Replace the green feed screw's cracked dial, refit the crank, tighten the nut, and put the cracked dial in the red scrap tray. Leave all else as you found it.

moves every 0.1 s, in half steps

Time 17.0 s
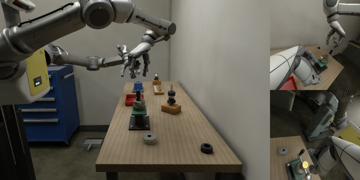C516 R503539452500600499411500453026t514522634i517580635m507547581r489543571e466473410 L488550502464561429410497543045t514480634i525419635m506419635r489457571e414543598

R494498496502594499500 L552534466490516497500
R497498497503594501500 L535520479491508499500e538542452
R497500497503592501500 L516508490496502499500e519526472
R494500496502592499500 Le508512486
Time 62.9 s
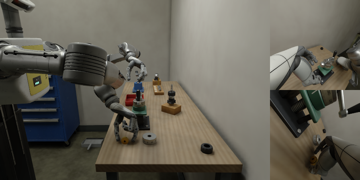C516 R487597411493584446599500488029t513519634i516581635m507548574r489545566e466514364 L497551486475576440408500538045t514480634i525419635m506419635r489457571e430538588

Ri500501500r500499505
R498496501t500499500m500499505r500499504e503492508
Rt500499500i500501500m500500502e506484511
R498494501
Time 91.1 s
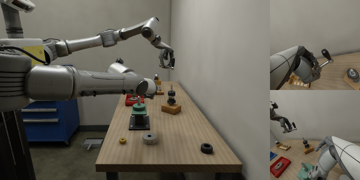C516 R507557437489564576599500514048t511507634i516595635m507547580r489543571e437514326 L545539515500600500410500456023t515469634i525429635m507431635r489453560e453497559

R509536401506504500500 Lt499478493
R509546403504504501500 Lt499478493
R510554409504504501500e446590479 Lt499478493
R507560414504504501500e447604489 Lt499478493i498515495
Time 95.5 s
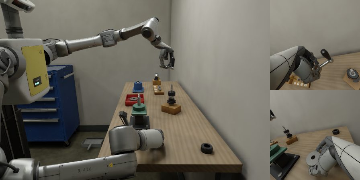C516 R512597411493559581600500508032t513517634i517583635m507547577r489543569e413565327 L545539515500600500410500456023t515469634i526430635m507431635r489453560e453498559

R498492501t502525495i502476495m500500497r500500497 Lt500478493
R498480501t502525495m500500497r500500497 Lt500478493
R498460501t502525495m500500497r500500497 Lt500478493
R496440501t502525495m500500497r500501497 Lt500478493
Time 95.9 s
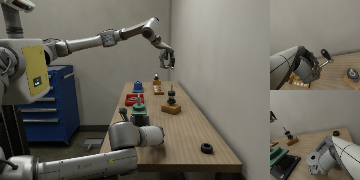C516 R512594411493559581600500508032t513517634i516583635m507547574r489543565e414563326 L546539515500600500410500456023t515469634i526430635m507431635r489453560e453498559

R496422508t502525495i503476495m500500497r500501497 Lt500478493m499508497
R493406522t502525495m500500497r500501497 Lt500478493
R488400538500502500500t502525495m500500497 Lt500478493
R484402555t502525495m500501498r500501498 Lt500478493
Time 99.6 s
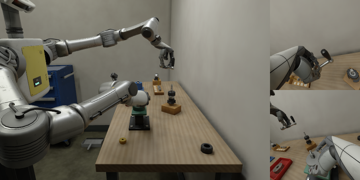C516 R502572452498559581600500503032t513517634i517584635m507548568r488547560e437546333 L545539515500600500410500456023t515470634i526430635m507432635r489453560e453497559

Rt500499500i500501500 L482500479500506500500t500478493
R496496501 L469502462500510500500t500478493
Rt500499500 L457504447500512500500t500478493
R497488492i500500499 L448508432500516500500t500478493
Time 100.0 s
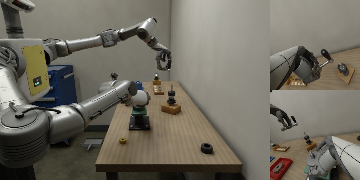C516 R502572452498559581600500503036t513515634i516586635m507548568r488547560e437546333 L539541506501600500407501463023t515470634i526430635m507432635r489453560e453498560

R497476480t500498500i500501500 L442510421498520501500t500478493
R497460467t499495500i500505500m500500502r500499502 L437510414498520501500t500478493
R497444456t500499500i500501501m500499512r501497511 L436510413500520500500t500478493
R492446450489496500500t501504500 L436510413501522502500t500478493
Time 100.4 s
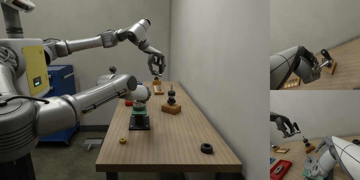C516 R502564445498559581600500503040t512512634i516589635m507547572r489545564e434538328 L528544490501600500403501476023t515470634i526430635m507432635r489453560e454499557

R483464447477494500500t501504500i500499500 L437510414499522503500t500478493e516518469
R477488453470492498500t501503500i500501500 L438512416498522501500t500478493e516516467
R476508462465490498500t501502500 L438512418498520501500t500478493e515512465
R473518467463490497500 L438510418500520500500t500478493
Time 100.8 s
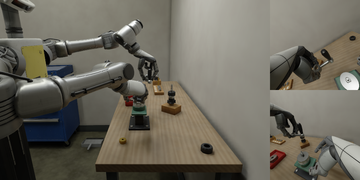C516 R498562433494576564600500509035t513517634i516589636m507547580r489544571e431525323 L513547469500600500400500493023t515470634i526430635m507432635r489453560e457501551

R473518467463490497500t500502500 L440510417500520500500t500478493
R472520465463490497500t501502500 L445512426498518501500t500478493
R472520465463490497500 L455512442498514501500t500478493
R472520470464490494500t501502500 L470516464500510500500t500478493
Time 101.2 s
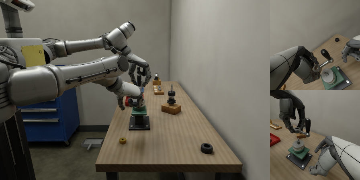C516 R492568424493591541599500516033t513519634i516589636m507547580r489544571e430519322 L503551453501600500400501505023t515470634i526430635m507432635r489453560e460502542

R472520470464490494500t500499500i500499500 L484520485t500478493
R472520470464490494500t500505499i500492499m500500499r500500499 L493514498t501478493
R471520468463490492500t500499500i500499500m500500501r500499500 L496504501498500501500t501478493
R471522468463492492500t500501500i500497500m500500501 Lt501478493
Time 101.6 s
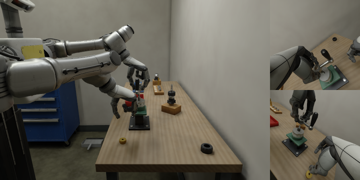C516 R487573415497599515597499523029t514521634i516585635m507547580r489543571e430515321 L502554452500600500400500507023t515470634i526430635m507432635r489453560e461504541

R475522471466492493500i500496500r500500501 Lt501478493
R482524479477494496500t500506499i500491499m500500499r500500499 Lt501478493
R488530490486496497500t500498500i500499500m500500499r500501500 Lt501478493
R493522498t500499500i500500501 Lt501478493
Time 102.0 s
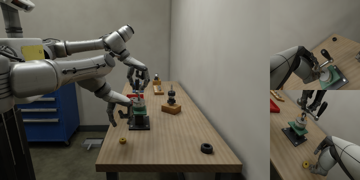C516 R484580410500600500596500527026t514522633i516580635m507547580r489544571e431515322 L502554452500600500400500507023t515470634i526430635m507432635r489453560e461504541

R496508501t500498501i500501501m500500501r500500501 Lt501478493
Ri500499500 Lt501478493
Lt501478493
R497498503 Lt501478493
Lt501478493
Lt501478493
L499496504t501478493
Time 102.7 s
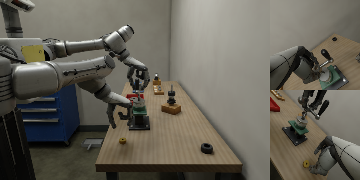C516 R484580411500600500596500527026t514521634i517580636m507547581r489543572e431516322 L502554452500600500400500507023t515470634i526430635m507432635r489453560e461504541

R497498503 Lt501478493
L497494503t501478493m499508496
Lt501478493
Lt501478493
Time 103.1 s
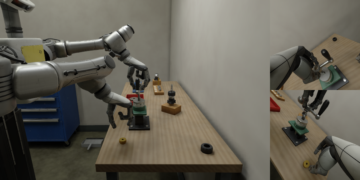C516 R484580411500600500596500527026t514521634i517580636m507547581r489543572e431516322 L502554453500600500400500507023t515470634i526430635m507432635r489453560e461504541

R498502501 L496500501500502500500t501479494
R499516503 L497514503500504500500t501480494i497514495m500507497
R498532505 L498526505500504500500t501480494
R498544505 L498528505t501480494m500506498
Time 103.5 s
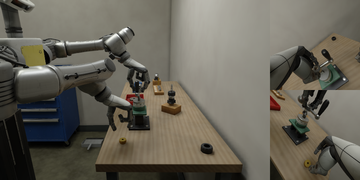C516 R484584411500600500596500527026t514521634i517580636m507547581r489543572e432518322 L502557453500600500400500509023t515470634i526430635m506432635r489453560e461506542

R499550503 L497526503t501480494
R498546501 L496520501t501480494i498513496
R496540501t501503500i500497500 L496514499t501480494
R497530503t501505500i500495500 L496512501t501480494
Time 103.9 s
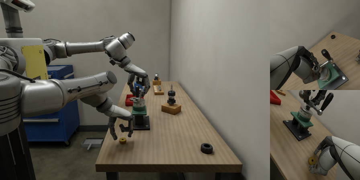C516 R484594411500600500596500527026t514522634i517580636m507547581r489543572e432524323 L502562453500600500400500509023t515470634i526430635m506432635r489453560e461508542

R497522503t501505500i500495500 L496514501t501480495
Rt501504500i500495500 L497516503t501480495
R498502501t501504500i500494500 L497514503t501480495
Rt501504500i500494500 Lt501480494
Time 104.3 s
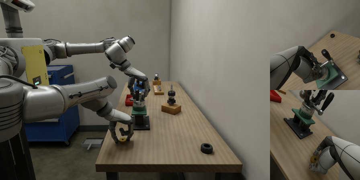C516 R484598411500600500596500527017t515527634i517573636m507547581r489543572e432526323 L502566453500600500400500509023t515470634i526430635m506432635r489453560e461510542

Rt501504500i500494500 Lt501481494
Rt500502499i500497499 Lt501481494
Rt500509498i501489497m500500498r500500498 Lt501481494
Rt502518495i503482494m500500496r500500497 Lt501481494
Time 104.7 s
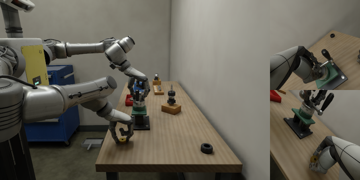C516 R484598411500600500596500527014t515529634i517569635m507547579r489544571e432526323 L502566453500600500400500509023t515470634i526429635m506432635r489453560e461511542

Rt502522494i503479493r500500497 Lt500481494
Rt502522493m500500497r500500497 Lt500481494
Rt501518495i502483495m500500497r500500497 Lt500481494
Rt501511497i502490497m500500497r500500497 Lt500481494
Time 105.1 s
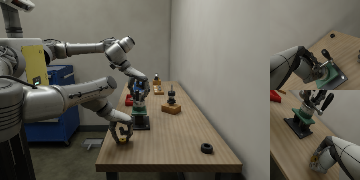C516 R484598411500600500596500527012t515530634i516569635m507548575r489544567e432526323 L502566453500600500400500509023t515470634i526429635m506432635r489453560e461511542

Rt500509498i501491497m500500497r500500497 Lt500481494
R498496501t500509498m500500497r500501497 Lt500481495
Rt500510498m500500497r500501497 Lt500481495
Rt500510498m500500497r500501497 Lt500481494
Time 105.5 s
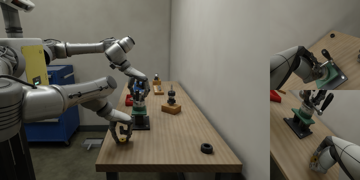C516 R484597411500600500596500527013t515529634i516569635m507548571r489545563e432526323 L502566453500600500400500509023t515470634i526429635m506432635r489453560e461511542

Rt500510498m500500497 Lt500481494
Rt500511498m500501497r500501498 Lt500481494
Rt500510498i501491498 L496500501t500483495i498513496m500506498
R499486503t500510498r499502499 Lt500492498i499506498m500503499
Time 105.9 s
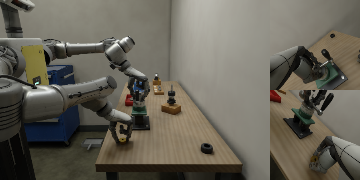C516 R484597411500600500596500527013t515529634i516569635m507549568r489546560e432526323 L502566453500600500400500509023t515470634i526429635m506432635r489453560e461511542

R498468501t500509498i501492498 Lt500501500i500499500m500499500
R496446501t500509498 L497498503
R497426503t500509498i502491498 L497496503i500499500m500499500
R502408510500498500500t500511497i502489497 L496484501t500501500m500499500
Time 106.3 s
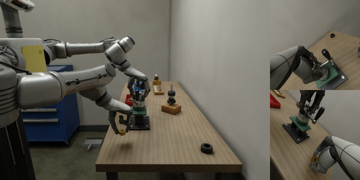C516 R484587411500600500596500527013t515529634i516569635m507549568r488547560e432520323 L502566453500600500400500509026t515471634i526427635m506430635r489453560e461510542

R504398518500496500500t500513497i502488497 L496466501t500502500i500499500m500498500
R507394525500492500500t500514496i501486496 L498448501t499506500i499495500m500493500r500501502
R510394528500490500500t500516495i502484495 L499434503t499508500i499491500m500490500r500502505e498474501
R512398534501490502500t501518495i503483495 L497432514494504500500t499507500i500492500m500490500r500501506
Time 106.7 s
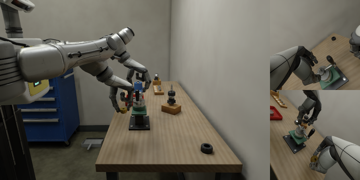C516 R486563416500600500595500532012t515530634i516569635m507549568r488547560e434510324 L502554453500600500400500509041t514478634i526420635m506421635r489455564e461505542

R514400539501488502500t500517495 L493442532484508502500r500501506
R520404550498486501500t500517495e543468536 L492464548476512504500r500501505
R524410559500482500500t501517495i502483494e549474546 L491490558470514505500t500501500r500502504
R527420567500480500500t500517495e553482551 L492504560466514506500
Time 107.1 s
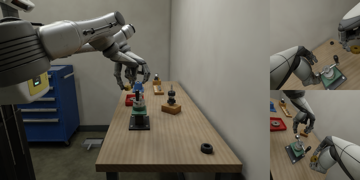C516 R490545425500600500591500541012t515530634i518569636m507549568r488547560e443503332 L500548461498599485401500517047t513480634i526418635m506417635r489456570e455507558

R529430573500478500500t501517495e555484559 L492510560467514508500
R533452579499474498500t501517495e561498567 L491510558467514508500r500500501
R535484585499472498500t501517495e559514570 L490510559467514510500
R533524578502476499500t501517495 L491510558467514510500
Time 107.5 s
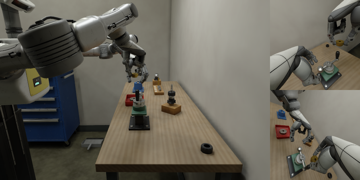C516 R498536444499600499580501560012t515530634i517568635m507549568r488547560e455502346 L498550474488591460404500529047t513481634i526418635m506417635r489457571e444519577

R525560563502482499500t501517495i502484495 L493512558467514510500
R515572541501488497500t501517495 L493512556468514512500
R508566521501492497500t501517495 L493510556469514514500
R503554508t501517495 L492510554469514514500
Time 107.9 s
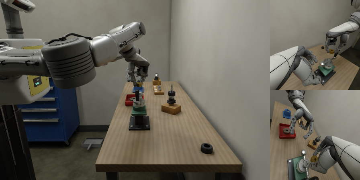C516 R502550452500600499575501566012t515530634i517569635m507549568r488547560e460510353 L497552485476578442408500538047t513481634i526418635m506417635r489457571e432533588

R499540503t501516496 L492512554469514514500
R496524499t500515496i501486496 L493514551471514515500
R497510499t500509498i501491498 L494512549473512514500
Rt500508498i501493498 L494508536478510510500
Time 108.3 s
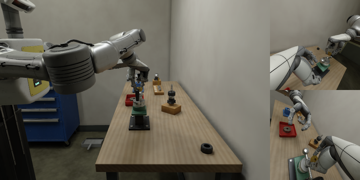C516 R502554453500600500575500566013t515530634i517569636m507549568r488547560e460514353 L495553495465564431411500546047t513481634i526418635m506417635r489457571e424546590

Rt500507498i501492498 L496506523486508507500e494544483
Rt500508499m500500501r500499501 L495504510e501534480
Rt500508498 L496502501499502503500
Rt500508498
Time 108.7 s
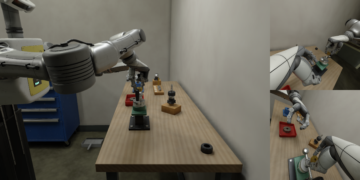C516 R502555453500600500575500566013t515529634i517569636m507548568r489546561e460514353 L495554498460557429413500549047t513481634i526418635m506417635r489457571e422552588

Rt500508498
Rt500508498
Rt500508498
Rt500508498
R497498497t499508498 L499498496
Rt499508498
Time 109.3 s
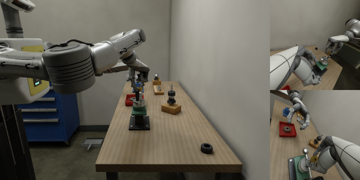C516 R502555452500600500575500566013t515529634i517569636m507548569r488546561e460514352 L495554498460558429413500549047t513481634i526418635m506417635r489457571e422552588

R497498497t499508498
Rt499508498
Rt499508498
R498500501t499508498
R497508503t499508498
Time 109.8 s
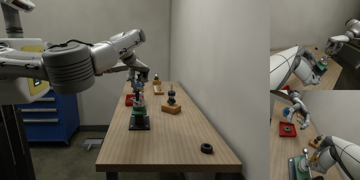C516 R502555453500600500575500566013t515529634i517569636m507548569r488546561e460514352 L495554498460558429413500549047t513481634i526418635m506417635r489457571e422552588

R495514504t499508498
R497516503t499508498
R496514501t499509498i501491497
R498510501t500511498i502489497
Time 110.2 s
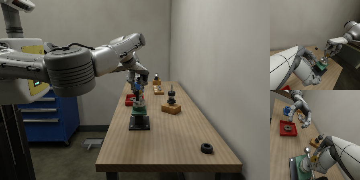C516 R502559453500600500575500566013t515529634i516569635m507548569r488546561e460516353 L495554498460558429413500549047t513481634i526418635m506417635r489457571e422552588

R497506499t500513497i502487496m500500499
R497502499t500515496i502486496r500501499
Rt500517495i502484495
Rt500518495i502483495
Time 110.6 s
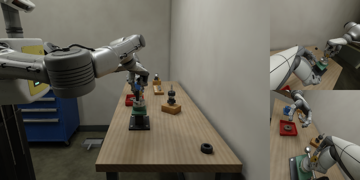C516 R502559453500600500575500566013t515530634i517569635m507548568r488547560e460516353 L495554498460558429413500549047t513481634i526418635m506417635r489457571e422552588

Rt500517495
R497500499t500517495
R497506499t500517495
R497510499t500517495
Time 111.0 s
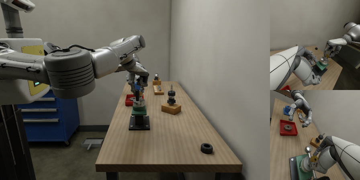C516 R502561453500600500575500566012t515530634i516569635m507548568r488547560e460517353 L495554498460558429413500549047t513481634i526418635m506417635r489457571e422552588

Rt500517495
Rt500517495
Rt500517495 L497498499
Rt500517495
R499500498500504500500t500517495
R499500498500516500500t500517495
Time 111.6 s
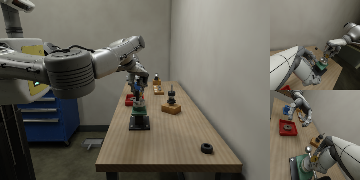C516 R502561453500600500577500564012t515530634i516568635m507548568r488547560e460517353 L495554498460558429413500549047t513481634i526418635m506417635r489457571e422552588

R499500498500530500500t500517495
R499500496500548500500t499517495
R499500496500566500500t499517495
R499500496498586501500t499517495
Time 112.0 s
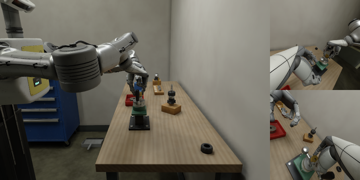C516 R502561453500600501596500529012t515530634i516569636m507548568r488547560e463514357 L495554498460558429413500549047t513481634i526418635m506417635r489457571e422552588

R499498496498602501500t499516495
R496498495498608501500t499516495i503482494
R494498496498608501500t499516495e534452605
R494498496496608501500t499516496e526420606
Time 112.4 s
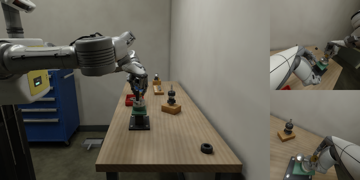C516 R503561453500600502588501452012t515531633i517570636m507548568r488547560e470509376 L495555498460557429413500549047t513481634i526418635m506417635r489457571e422552588

R492498495496608501500t499515496e516414607
R492498495496608501500t499515496e507426602
R492498495498610501500t498514496e501438596
R490498497499608503500t498515496e495448587
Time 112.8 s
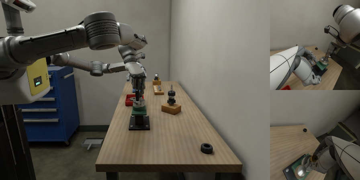C516 R503561453501600500526500403012t515531634i517570636m507548568r488547560e472492396 L495555498460557429413500549047t513481634i526418635m506417635r489457571e422552588

R489498498501608502500t498515496e494462577
R489498500501608502500t498516496e492470567
R490496502503608501500t499516495e495486551
R492496503503608501500t499517495e504520522
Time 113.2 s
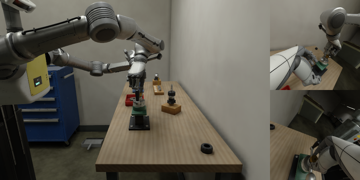C516 R503561452501600499449500414013t515530634i517569635m507548568r488547560e470485408 L495555498460558429413500549047t513481634i526418635m506417635r489457571e422552588

R492496503503608501500t499517495e511542494
R493498505504608501500t499517495e511544472
R493498505504608501500t499517495e510540456
R494498506504608501500t499517495e507534442
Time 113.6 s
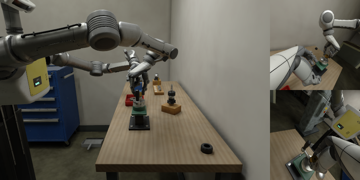C516 R502561451501600498403500477013t515530634i517569635m507548568r488547560e472492402 L495554498460558429413500549047t513481634i526418635m506417635r489457571e422552588

R496498506504610501500t499517495e501522427
R498496505504610501500t499517495
R498498507504610501500t499517495
R500498506506610498500t499517495
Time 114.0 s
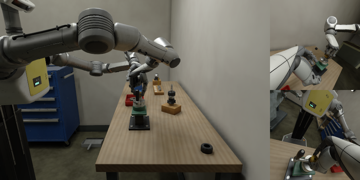C516 R501561452500600498416501554013t515530634i517569635m507548568r488547560e470493384 L495554498460558429413500549047t513481634i526418635m506417635r489457571e422552588

R499496504506610498500t499517495
R501496504504608499500t499518495i502483495e463474411
R503498503504610499500t499518495
R503496503504610499500t499518495
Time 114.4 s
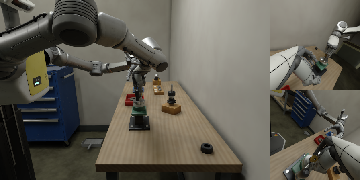C516 R501561452499600498481502598013t515530634i517569635m507548568r488547560e463487365 L495554498460558429413500549047t513481634i526418635m506417635r489457571e422552588

R503496501503602497500t499512497i501489497
R504498499503582497500t500503499i500498499
R504496499503550497500t500499500i500501500
R502496499502502499500
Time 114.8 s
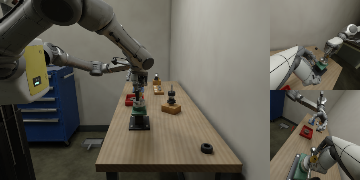C516 R501561453500600500529500596016t515528634i517570636m507548568r488547560e456473362 L495554498460557429413500549047t513481634i526418635m506417635r489457571e422552588

R501498497500458500500t500499500i500501500
R501500497500420500500
R499500498502396499500t499497500i500503500
R498498501502388499500t499496500i500506500m500499505r500498504e546562562
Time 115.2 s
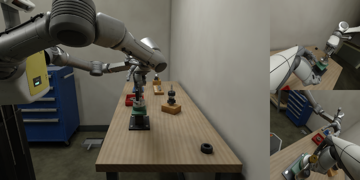C516 R502561452500600500469500595019t515526634i517573636m507548568r488547560e462487363 L495554498460558429413500549047t513481634i526418635m506417635r489457571e422552588

R496498501500388500500i500507499m500499506r501497507
R496496501500386500500t500499500i500504500m499500506r501497507
R496498501500386500500i499501500m499500507r500499506
R498498501498388501500i499499500m500500506r500500504
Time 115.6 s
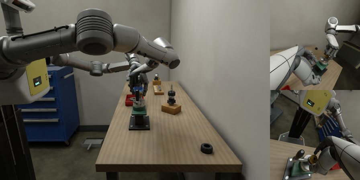C516 R502561452501600501414500550023t514524634i517579636m507547575r489544568e470494381 L495554498460558429413500549047t513481634i526418635m506417635r489457571e422552588

R498498501498388501500m500500502r500500503
R496496501498386501500i500499500m500500502
R496496501498386501500e501484597
R496496501497388499500e495466585
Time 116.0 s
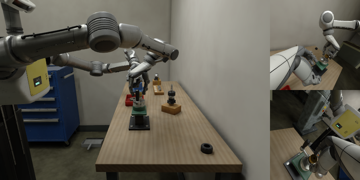C516 R502561453500600501408500461022t514524634i516578636m507547579r489544571e472493401 L495554498460558429413500549047t513481634i526418635m506417635r489457571e422552588

R497496499497388499500m500500501e487450569
R497498497497386499500
R497498497499386498500
R499496498500388500500
